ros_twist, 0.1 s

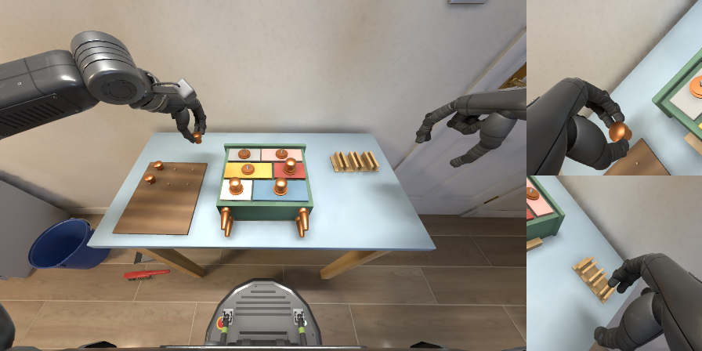R 380 -344 230, 0 0 -100, 94 33 0, 55, tips 15 12 125, 24 81 125, 6 82 125, -10 40 66, -22 39 59. L 505 181 161, 0 0 -100, -97 26 0, 20, tips 15 -27 124, 23 -62 125, 6 -63 125, -10 -41 57, -22 -41 52. Base. Head 0 46. Camera 132 0 469, 60 0 -80, 0 -100 0

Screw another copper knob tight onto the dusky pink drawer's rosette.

right_twist: {linear: {x: 0.000, y: 0.000, z: 0.000}, angular: {x: 0.00, y: 0.00, z: 0.00}}
right_gripper: {position: 0.055}
right_thumb: {thumb_x: 0.000, thumb_y: 0.000, thumb_z: 0.000}
right_index: {index_x: 0.000, index_y: 0.000, index_z: 0.000}
right_middle: {middle_x: 0.000, middle_y: 0.000, middle_z: 0.000}
right_ring: {ring_x: 0.000, ring_y: 0.000, ring_z: 0.000}
right_little: {little_x: 0.000, little_y: 0.000, little_z: 0.000}
left_twist: {linear: {x: -0.013, y: -0.220, z: 0.061}, angular: {x: 0.01, y: 0.01, z: 1.44}}
left_gripper: {position: 0.005}
left_thumb: {thumb_x: 0.000, thumb_y: 0.000, thumb_z: 0.000}
left_index: {index_x: 0.000, index_y: 0.000, index_z: 0.000}
left_middle: {middle_x: 0.000, middle_y: 0.000, middle_z: 0.000}
left_ring: {ring_x: 0.000, ring_y: 0.000, ring_z: 0.000}
left_little: {little_x: 0.000, little_y: 0.000, little_z: 0.000}
cmd_vel: {linear: {x: 0.000, y: 0.000}, angular: {z: 0.00}}
head: {pan: 0.00, tilt: 0.00}
